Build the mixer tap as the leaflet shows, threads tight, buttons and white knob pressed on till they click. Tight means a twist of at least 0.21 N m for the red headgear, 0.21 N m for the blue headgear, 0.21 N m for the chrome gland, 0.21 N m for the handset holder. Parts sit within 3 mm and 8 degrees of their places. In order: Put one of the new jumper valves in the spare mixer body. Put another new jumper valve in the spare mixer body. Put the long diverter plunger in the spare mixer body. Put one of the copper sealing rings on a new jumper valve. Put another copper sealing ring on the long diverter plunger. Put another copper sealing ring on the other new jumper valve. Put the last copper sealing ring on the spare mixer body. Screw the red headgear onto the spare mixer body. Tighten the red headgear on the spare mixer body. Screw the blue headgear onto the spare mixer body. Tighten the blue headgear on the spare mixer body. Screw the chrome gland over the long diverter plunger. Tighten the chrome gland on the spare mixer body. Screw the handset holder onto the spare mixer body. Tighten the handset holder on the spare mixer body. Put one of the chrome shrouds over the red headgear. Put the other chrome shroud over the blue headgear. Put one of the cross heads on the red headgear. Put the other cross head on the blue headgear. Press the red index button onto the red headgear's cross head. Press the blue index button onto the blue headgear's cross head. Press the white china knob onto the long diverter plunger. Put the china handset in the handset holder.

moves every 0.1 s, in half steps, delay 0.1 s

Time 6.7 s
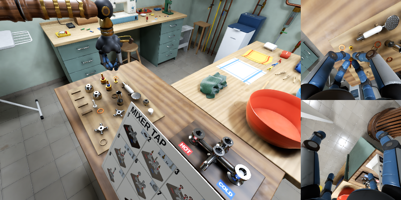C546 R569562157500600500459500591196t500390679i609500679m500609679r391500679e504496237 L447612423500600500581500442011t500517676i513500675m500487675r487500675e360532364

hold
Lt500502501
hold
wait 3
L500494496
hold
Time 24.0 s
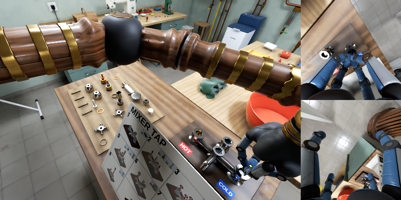C546 R569562157500600500459500591196t500390679i609500679m500609679r391500679e504496237 L576609288500600500570500428003t500511678i511500679m500488678r489500679e479534328

L496510498
L496520498
L497524499
L499522498
L499518498
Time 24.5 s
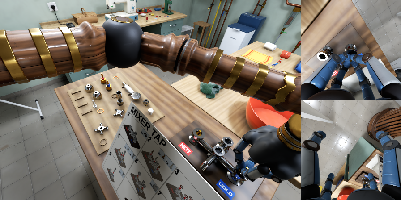C546 R569562157500600500459500591196t500390679i609500679m500609679r391500679e504496237 L576614288500600500570500428003t500511678i511500679m500488678r489500679e479536328

L499512498
hold
L497500499
hold
hold
hold
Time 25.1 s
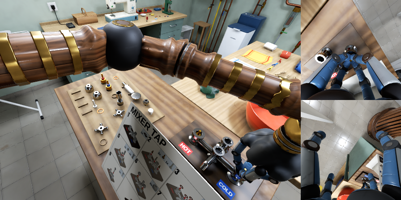C546 R569562157500600500459500591196t500390679i609500679m500609679r391500679e504496237 L576617288500600500570500428004t500511678i511500679m500488678r488500679e479537328

Lt500497498i493500496m500505497r507500496
L498496497t500499500i499500500m500501500r501500500
L498494497t500501500i501500500m500499500r499500500
L497492499t500502500i501500500m500499500r498500500
L497480499t500502499i502500499m500498499r498500499
L496466500t500503499i503500499m500497499r497500499
L482450508502498499500t500506500i508500500m500493500r493500500
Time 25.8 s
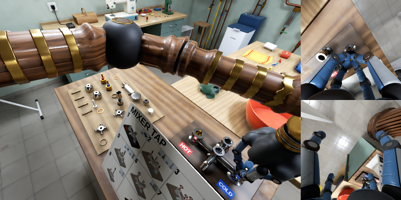C546 R569562157500600500459500591196t500390679i609500679m500609679r391500679e504496237 L576614288500600500570500428009t500514678i514500679m500486678r486500679e479536328

L463442520500496500500t500506501i507500500m500495501
L439440531500494500500m500496501e459482548
L422444541500492500500e442484560
L415450548498490501500t500501500e435486559
Re503504501 L413454549499490503500
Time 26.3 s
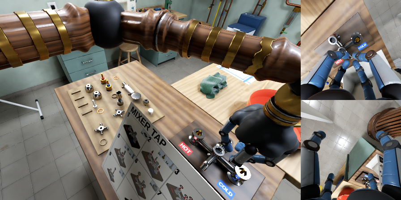C546 R569562157500600500459500591196t500390679i609500679m500609679r391500679e504496237 L561599296502600501574499432021t500520679i521500679m500480679r479500679e468530340

L412458547499490503500
L411462546499490503500
L412456547499490503500
L410460549499490503500
L410460549499490503500
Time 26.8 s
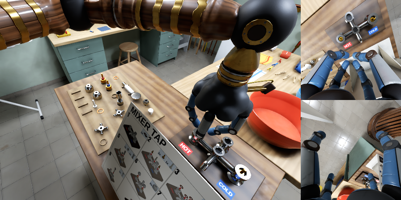C546 R569562157500600500459500591196t500390679i609500679m500609679r391500679e504496237 L537587310502600501580499440022t500521679i521500679m500479679r479500679e446526356

L410462549499490503500
L410466549499490503500
L407472548499490503500
L406480549499490503500
L407486551499490503500
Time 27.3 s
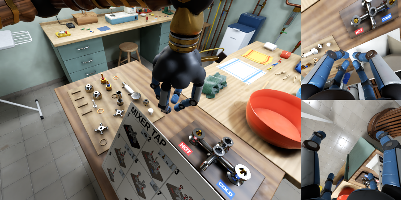C546 R569562157500600500459500591196t500390679i609500679m500609679r391500679e504496237 L512578324502600500585499448022t500521679i521500679m500479679r479500679e419521366

L405494552499490503500
L405500552499492503500
L407508551499492503500
L406514549499490503500
L407522548499490503500
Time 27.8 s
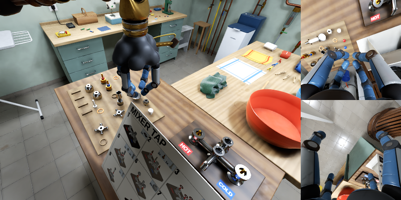C546 R569562157500600500459500591196t500390679i609500679m500609679r391500679e504496237 L485579339501600500589499455022t500521679i521500679m500479679r479500679e389522369

L410526548501490502500e401530486
L410528548501490502500
L410530548501490502500
L409530547501490502500
L411532546501490502500
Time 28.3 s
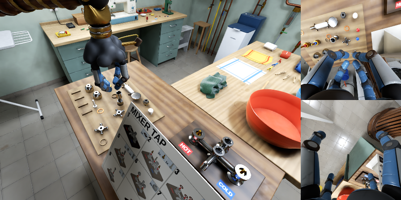C546 R569562157500600500459500591196t500390679i609500679m500609679r391500679e504497237 L463586352501600500593499463022t500521679i521500679m500479679r479500679e359529364

L414534546500490500500
L414538546500490500500
L415546545501492502500
L423548539501492502500
L450540525501492502500e466526474
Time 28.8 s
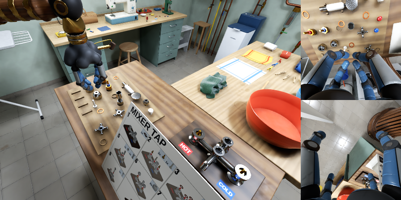C546 R569562157500600500459500591196t500390679i609500679m500609679r391500679e504497237 L436599367501600500596499473022t500521679i521500679m500479679r479500679e334536352

L478528511e488524488
L490524503503498501500
L489524502503496501500
L489522502500496500500e496478500
L490524503500496500500e499422510
